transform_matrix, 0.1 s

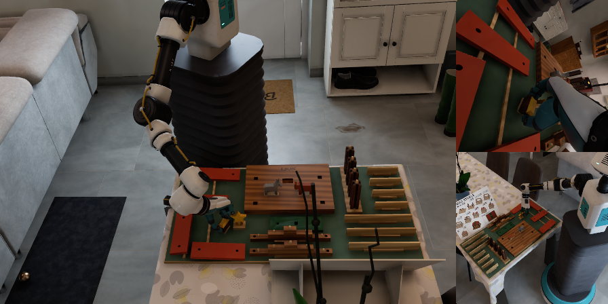R 350 -494 44, 34 3 -94, -8 100 0, 39, tips 15 19 125, 23 73 126, 6 73 126, -9 40 61, -21 39 56. Base. Camera 1034 -1261 1254, -48 58 -66, 82 57 -9
matrix: -0.936 -0.084 0.341 0.350 -0.079 0.996 0.027 -0.494 -0.342 -0.002 -0.940 0.044; gripper: 0.039; thumb: 0.015 0.019 0.125; index: 0.023 0.073 0.126; middle: 0.006 0.073 0.126; ring: -0.009 0.040 0.061; little: -0.021 0.039 0.056
base: 0.000 0.000 0.000

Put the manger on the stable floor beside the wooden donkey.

matrix: -0.936 -0.084 0.342 0.349 -0.080 0.996 0.027 -0.494 -0.343 -0.002 -0.939 0.061; gripper: 0.025; thumb: 0.016 0.034 0.122; index: 0.023 0.066 0.124; middle: 0.006 0.065 0.123; ring: -0.009 0.040 0.060; little: -0.021 0.039 0.054
